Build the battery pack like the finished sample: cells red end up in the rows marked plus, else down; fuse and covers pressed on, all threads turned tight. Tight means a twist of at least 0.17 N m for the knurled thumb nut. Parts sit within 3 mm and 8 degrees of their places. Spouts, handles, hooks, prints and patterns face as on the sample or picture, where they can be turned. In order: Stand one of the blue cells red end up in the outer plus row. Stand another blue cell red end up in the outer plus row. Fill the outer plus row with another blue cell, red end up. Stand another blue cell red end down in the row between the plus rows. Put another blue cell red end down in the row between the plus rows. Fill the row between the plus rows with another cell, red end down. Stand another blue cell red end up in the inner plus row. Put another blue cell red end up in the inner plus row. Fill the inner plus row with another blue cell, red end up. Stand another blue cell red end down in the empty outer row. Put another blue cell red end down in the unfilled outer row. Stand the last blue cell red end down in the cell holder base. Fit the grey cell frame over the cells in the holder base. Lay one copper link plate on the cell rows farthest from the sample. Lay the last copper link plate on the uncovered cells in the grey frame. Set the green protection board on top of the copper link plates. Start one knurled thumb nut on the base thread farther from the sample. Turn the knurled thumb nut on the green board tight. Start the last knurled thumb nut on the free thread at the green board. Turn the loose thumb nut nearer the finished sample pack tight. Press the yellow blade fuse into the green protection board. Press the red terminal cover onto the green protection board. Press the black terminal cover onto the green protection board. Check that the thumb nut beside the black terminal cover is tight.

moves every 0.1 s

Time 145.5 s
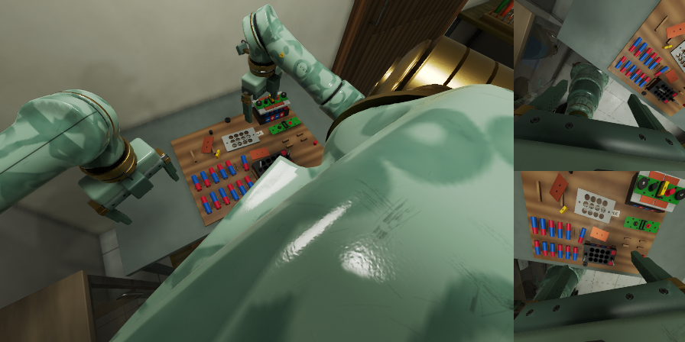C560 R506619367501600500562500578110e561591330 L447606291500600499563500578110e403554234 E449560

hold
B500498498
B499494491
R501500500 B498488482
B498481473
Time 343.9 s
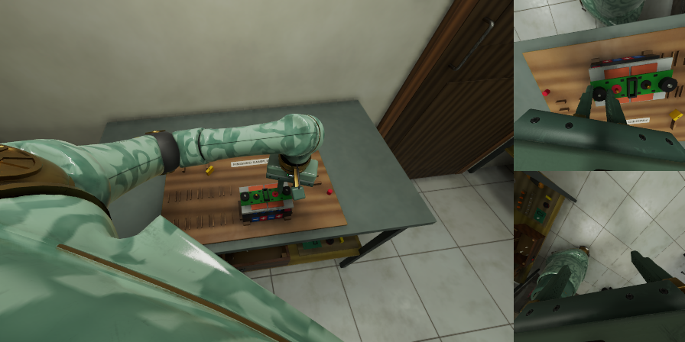C555 R632621233500600499584500446110e601594175 L522631321499600499403500524023e451589321 E532555

L500500500500557500500
L500500500500557500500e501507494
L500500500500557500500
L500500500500558500500
L500500500500558500500e502507493
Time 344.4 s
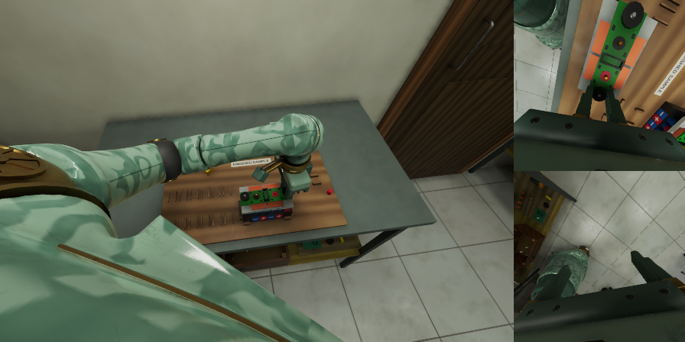C555 R632621233500600499584500446110e601594175 L522631321500600499475500597023e451592319 E532555

L500500500500557500500
L500500500500553500500
L500500500500533500500e501504495
L500500500500513500510
L500500500501502500506
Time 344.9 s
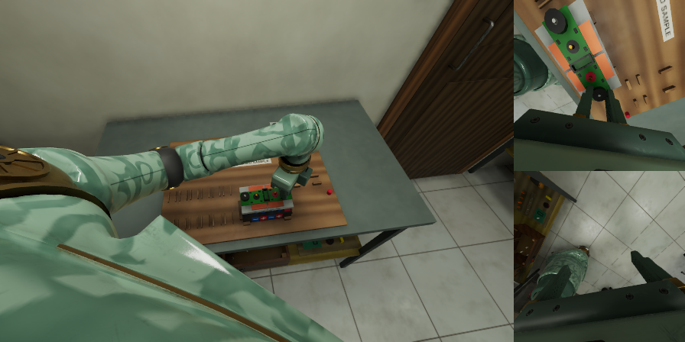C555 R632621233500600499584500446110e601594175 L522631321500600499556501583033e452595316 E532555

hold
hold
L499500500500496500500
L499499500500476500500
L500499500500454500500e499495505
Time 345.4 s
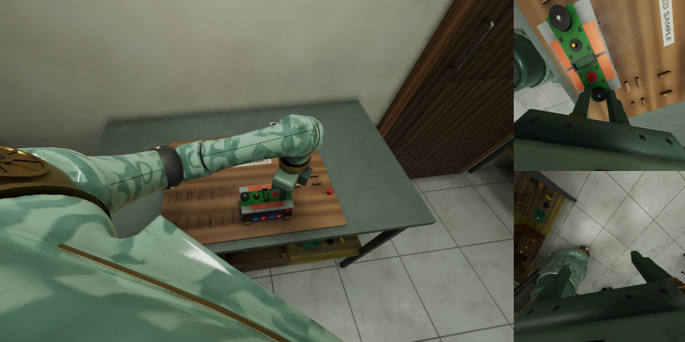C555 R632621233500600499584500446110e601594175 L522631321500600500550500587029e452594317 E532555

L500499499500444499500
L500499499500442499500
L500499500500442500500e499494506
L500500500499442500500
L500500499500442499500
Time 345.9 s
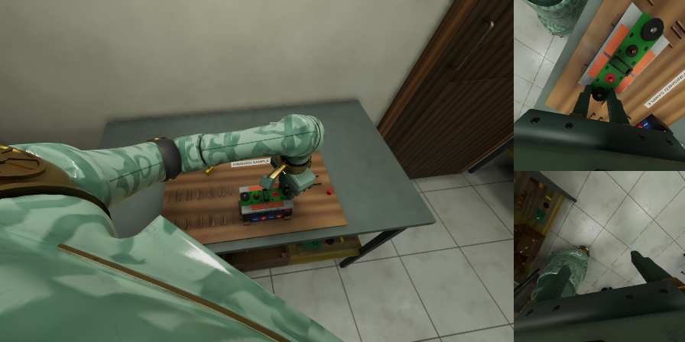C555 R632621233500600499584500446110e601594175 L522631320499600500441500581029e451591320 E532555

L500499500500442499500e498495505
L500499500500442500500
L500499500500442500500
L499500500500442500500e499496504
L499500500500442500500
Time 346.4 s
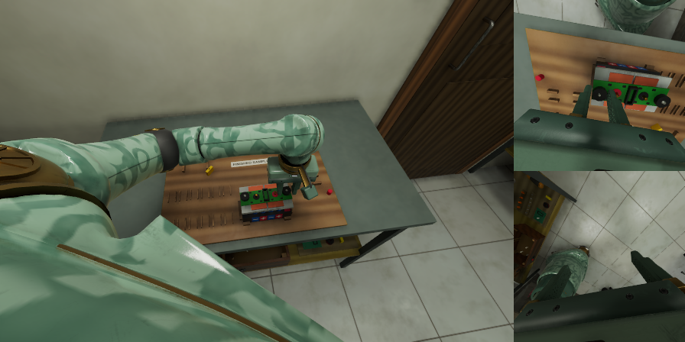C555 R632621233500600499584500446110e601594175 L521631321499600500401499485029e451588323 E532555

L500499499500442499500
L500499500500442499500e499495503
L500500500499442500500
L500500500499442500500
L500499500500442500500e499496504
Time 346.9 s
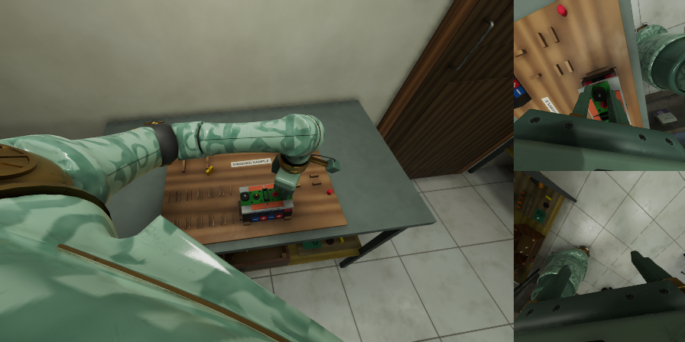C555 R632621233500600499584500446110e601594175 L522631321499600500467499405029e450585325 E532555

L500499499500442500500
L500499499500442499500
L500500500500442499500e499496503
L499500500500442500500
L500499500499442500500
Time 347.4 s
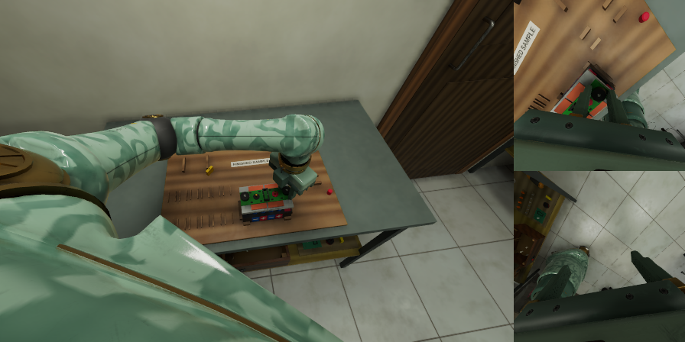C555 R632621233500600499584500446110e601594175 L522631320499600500569500427029e450582327 E532555

L500499500500442499500e499496502
L499500500500442500500
L499500499500443500500
L500499500500446499500
L500499500500466499500e499499500
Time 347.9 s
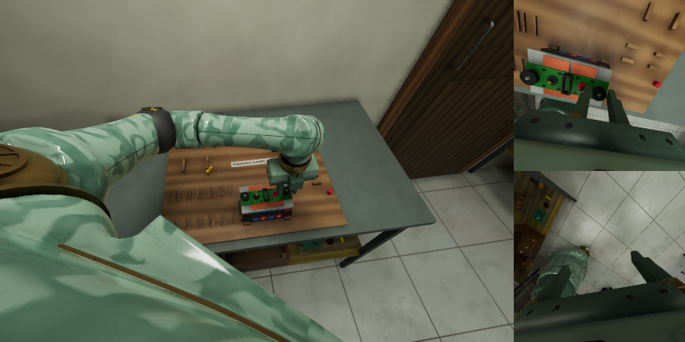C555 R632621233500600499584500446110e601594175 L521631321499600500597500525029e450579329 E532555

hold
L500500499
hold
hold
hold
L500500499500500500471
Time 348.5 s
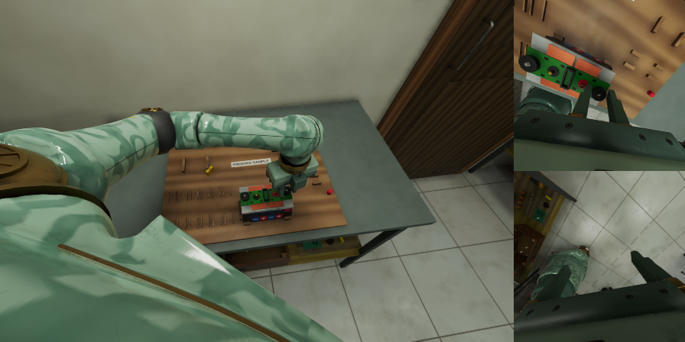C555 R632621233500600499584500446110e601594175 L522631321500600500594500535029e450580329 E532555

hold
L500499500
hold
L500500500500513500500
L500500500500536500500
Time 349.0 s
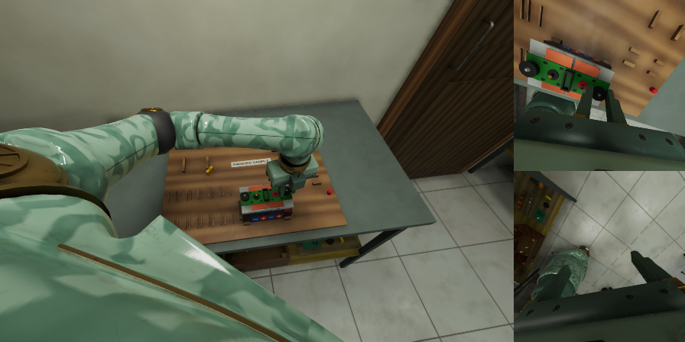C555 R632621233500600499584500446110e601594175 L522631321500600500598500521023e450580329 E532555

L500500500500552501500e501505497
L500500500500557501500
L500500500500557500500
L500500500500558500500e501506497
L500500500501558501500
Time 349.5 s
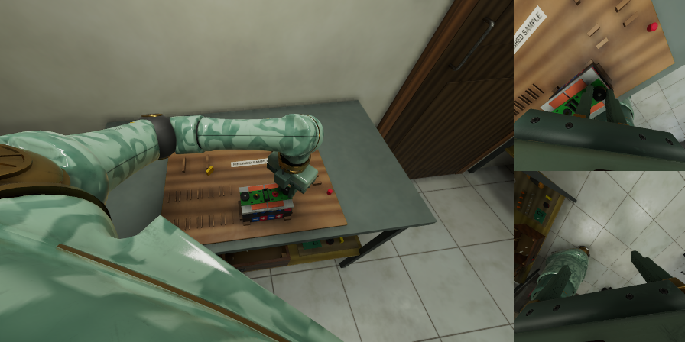C555 R632621233500600499584500446110e601594175 L521631320500600499565500424023e450582327 E532555

L500500500501558500500
L500500500500558500500e501506495
L500500500501558501500
L500500500501558500500
L500500500500558500500e501506495
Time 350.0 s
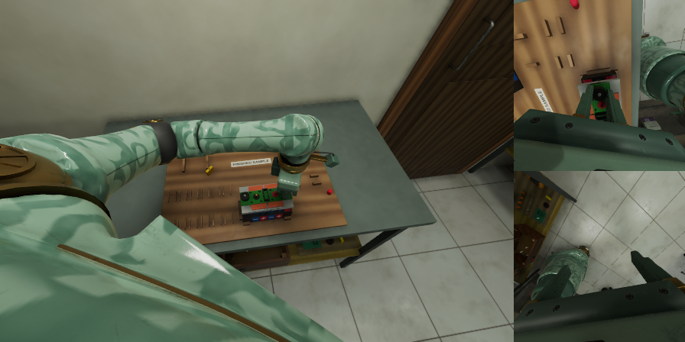C555 R632621233500600499584500446110e601594175 L521631321500600499464499407023e450584325 E532555

L500500500500559500500
L500500499501558500500
L500500499501558500500e501506495
L500500499500558500500
L500500499500558500500e501507494
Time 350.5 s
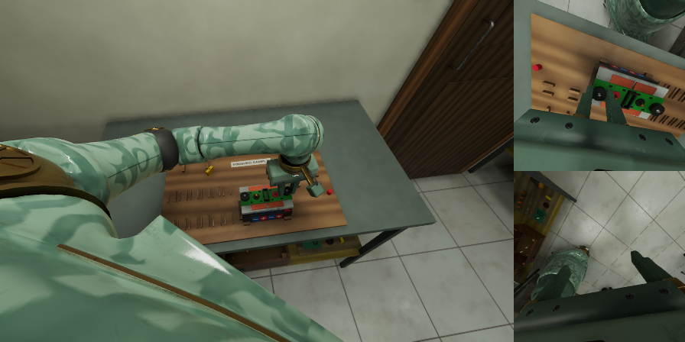C555 R632621233500600499584500446110e601594175 L522631321500600500401500490023e450587323 E532555

L500500499500558500500
L500500499500558500500
L500500499500558500500e502507494
L500500499500558500500
L499500500500558500500
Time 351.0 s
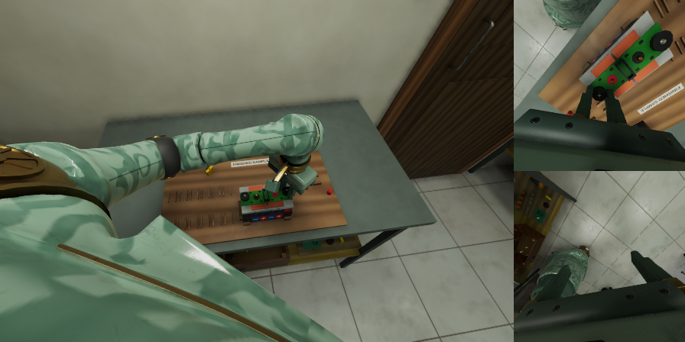C555 R632621233500600499584500446110e601594175 L522631320500600499444501583023e451591320 E532555

L499500500501558500500e502506494
L499500500501558500500
L499500500501558500500e503507493
L499500500501558501500
L499500500501545500500
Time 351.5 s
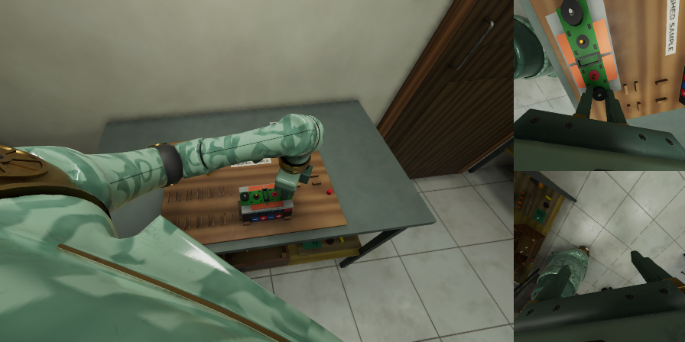C555 R632621233500600499584500446110e601594175 L522631320500600500546501589023e452593317 E532555

L499500500500522500500
L499500500500505500510
L499500500500500500506
hold
hold
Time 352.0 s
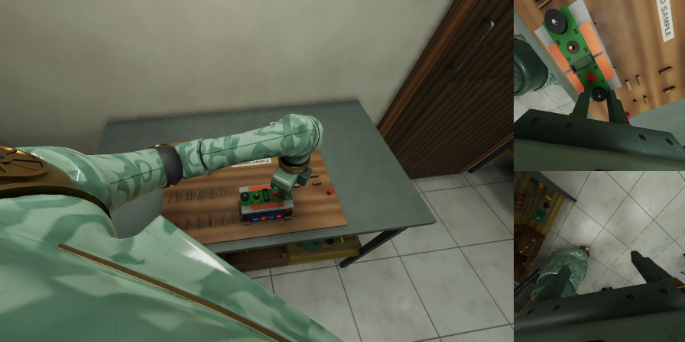C555 R632621233500600499584500446110e601594175 L521631321500600499555501584029e452594317 E532555

L500500500500487500500e501501499
L500499500500464500500
L500499499500448500500e499495505
L500499500500442500500
L500499500500442500500e499494505
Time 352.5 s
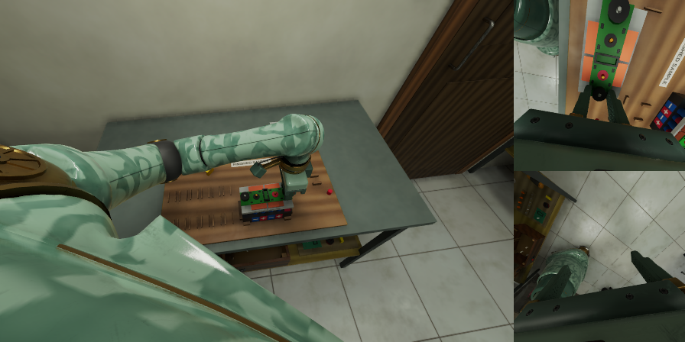C555 R632621233500600499584500446110e601594175 L522631321499600499479500598029e452592319 E532555

L500499500500442500500
L500499499500442500500
L500499500500442500500e499495505
L500500500500442500500
L500500500501442500500
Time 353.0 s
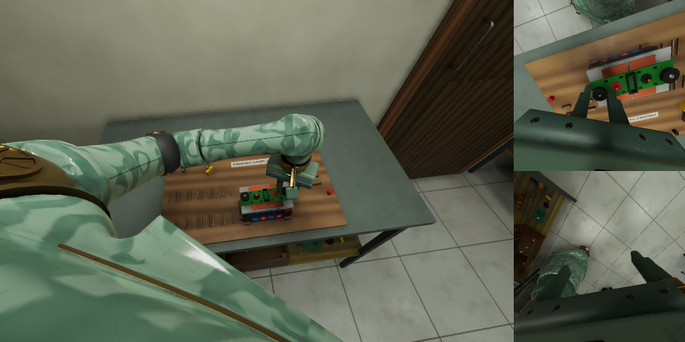C555 R632621233500600499584500446110e601594175 L522631321499600500404499528029e451589322 E532555

L499499500501442500500e498495504
L499499500500442499500
L500499499500442499500
L500500500500442500500e500495504
L500500500499442500500
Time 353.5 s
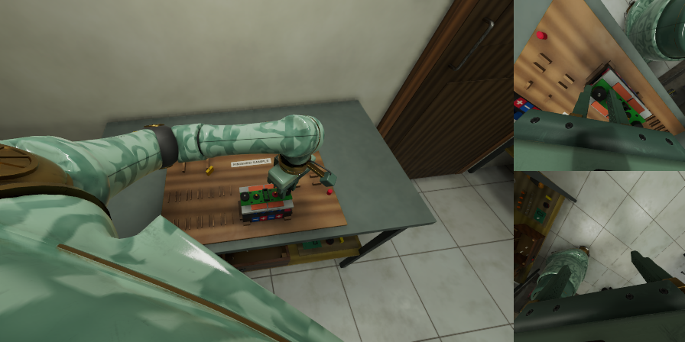C555 R632621233500600499584500446110e601594175 L521631321499600500431500428029e450586324 E532555

L500499500499442499500
L500499500500442500500e500496504
L500500499500442500500
L500500499500442500500
L500499500500442500500e499495503
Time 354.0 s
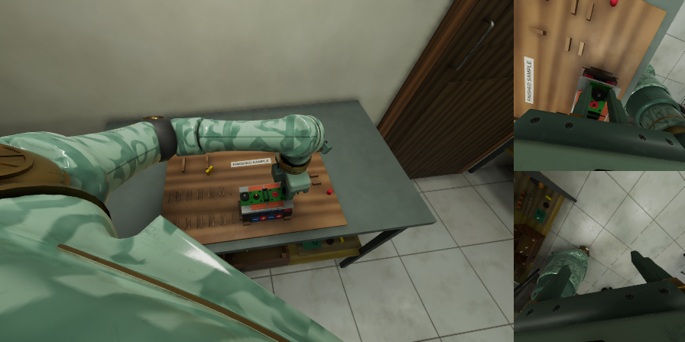C555 R632621233500600499584500446110e601594175 L521631320499600500532500405029e450583326 E532555

L500499500500442499500
L500499500500442499500
L499500500499442500500
L499500500499442500500e500497502
L500499500500442500500
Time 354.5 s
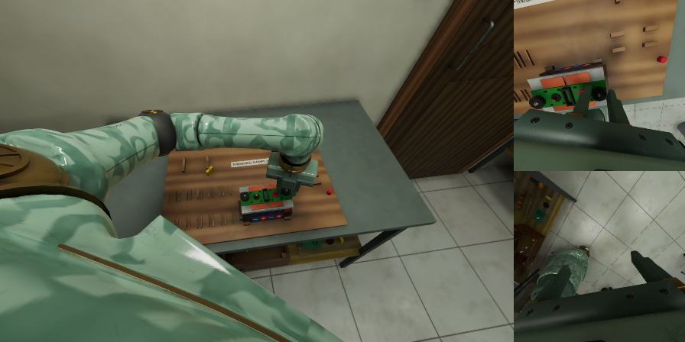C555 R632621233500600499584500446110e601594175 L521631321499600499599501484029e450580328 E532555

L500499499500442499500
L500500500500455499500
L500500499500478500500
hold
hold
hold
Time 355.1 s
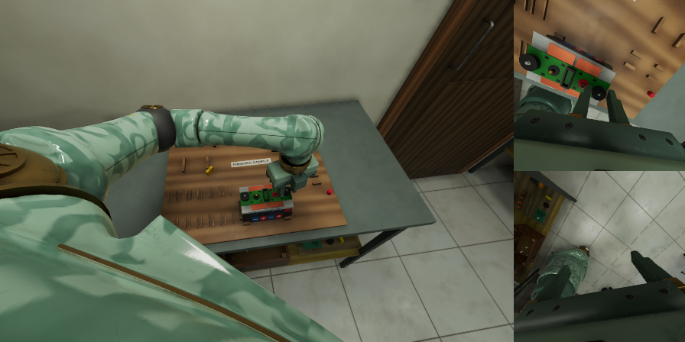C555 R632621233500600499584500446110e601594175 L522631320499600500593501536029e450578329 E532555

L499500500500500500471
hold
hold
hold
L500499500500513500500e500504498
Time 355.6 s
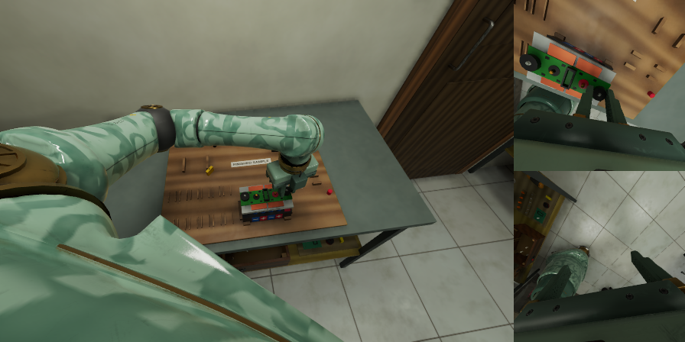C555 R632621233500600499584500446110e601594175 L521631321499600500594501534023e450578329 E532555

L500500500500537500500
L500500500500553500500
L500500500500557500500e500505496
L500500500500558500500
L500500500500558500500
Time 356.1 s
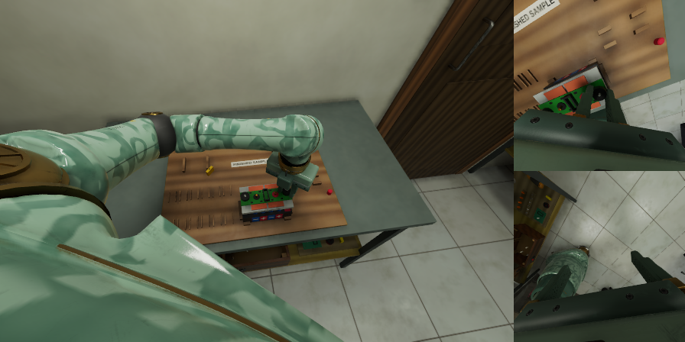C555 R633621233500600499584500446110e601594175 L521631321500600499580500440023e450581328 E532555

L500500500500558500500e501506496
L500500500500558500500
L500500500501558500500
L500500500501558500500e502506496
L500500500501558500500
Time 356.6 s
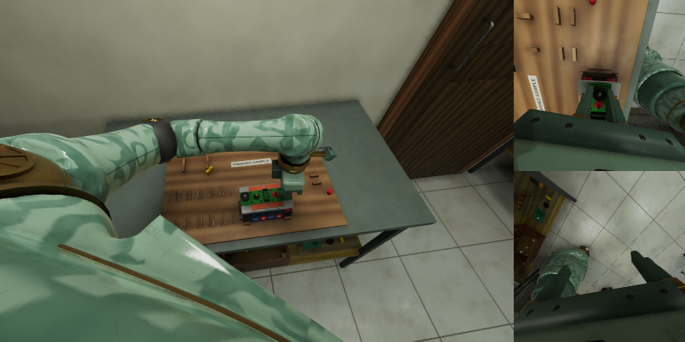C555 R632621233500600499584500446110e601594175 L521631321500600499485499401023e450584326 E532555

L500500500501559500500e502506495
L500500500501558500500
L500500500501558500500e502506495
L500500499501558500500
L500500499501559500500
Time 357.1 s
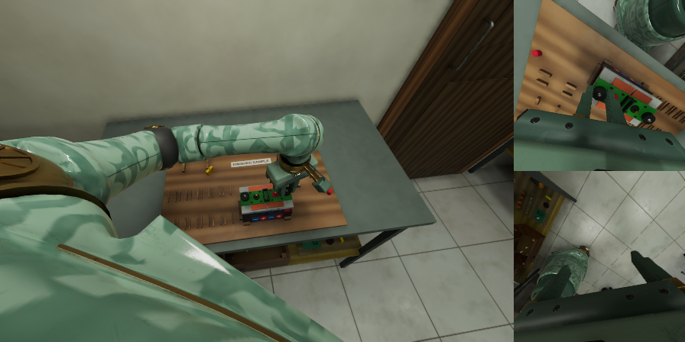C555 R632621233500600499584500446110e601594175 L521631321500600499409499458023e450587323 E532555

L500500499501558500500e501507495
L500500499500558500500
L500500499500558500500e501507494
L500500499500558500500
L500500499500558500500e501506494
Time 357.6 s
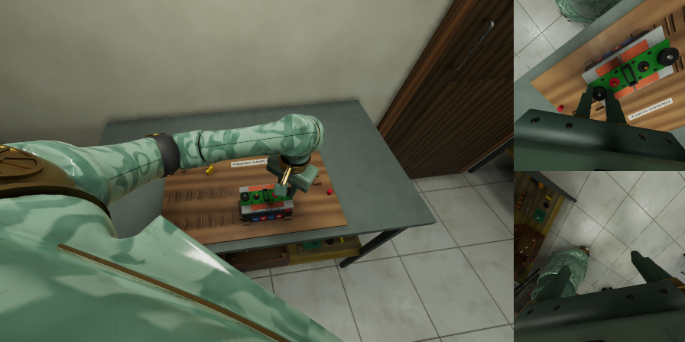C555 R632621233500600499584500446110e601594175 L522631320500600500421500561023e451589321 E532555

L499500499500558500500
L499500500500558500500e501506494
L499500500500558500500
L499500500501558500500e502507494
L499500500501558500500
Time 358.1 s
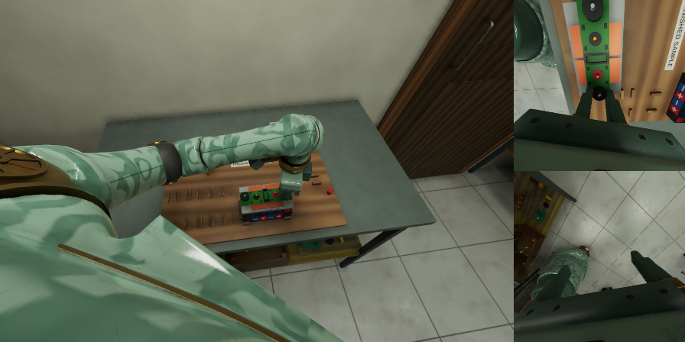C555 R632621233500600499584500446110e601594175 L522631320500600499528501596023e451593318 E532555

L499500500501546500500
L499500500501522500500
L499500500501506500510e501502497
L499500500501501500506
hold
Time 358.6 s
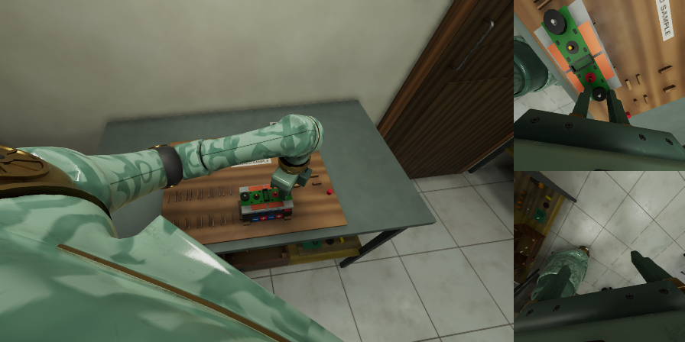C555 R632621233500600499584500446110e601594175 L521631320500600500556500583029e452594317 E532555

L500500500500499500500
L500500500500486500500
L500499500500464500500
L500498500500448500500e499495505
L500499500500442500500
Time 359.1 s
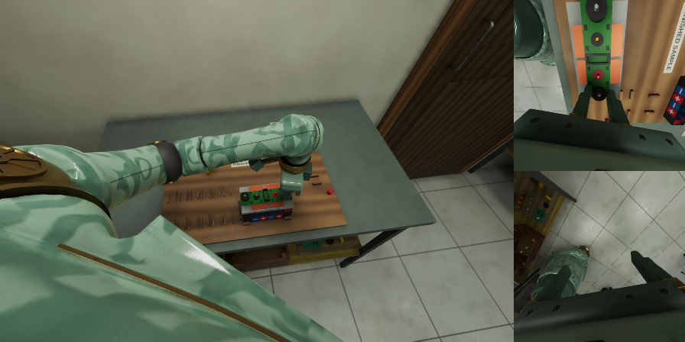C555 R632621233500600499584500446110e601594175 L522631320499600500502500600029e452593318 E532555

L500499500500442500500
L500499500500442499500e498494505
L500499500500442499500
L499500499500442500500
L500499499500442500500e500496505
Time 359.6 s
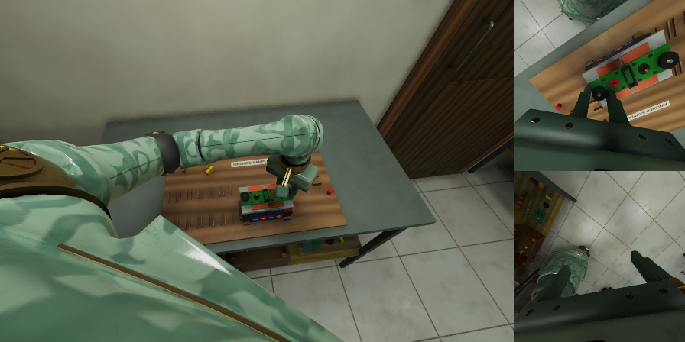C555 R632621233500600499584500446110e601594175 L521631321499600500412500548029e451589322 E532555

L500499500500442500500
L500499500500442500500
L500499500500442500500e499495503
L500500499500442499500
L500500499500442499500
